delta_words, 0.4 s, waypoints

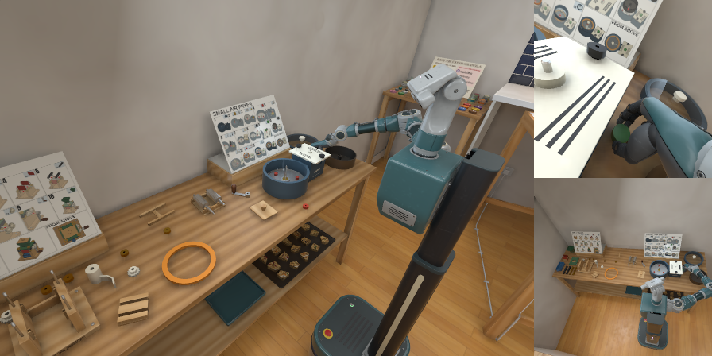R 295 783 1369, -18 96 -19, -75 -1 66, 27, tips 15 25 124, 24 67 125, 6 67 125, -9 40 61, -21 39 55. Base. Camera 815, 3 55 83, 100 -5 0

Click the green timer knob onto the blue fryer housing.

R left 1 up 93 near 3 tipaway 0 close 15t503527491i498485495m500487495r499500497l500501497 B500500500
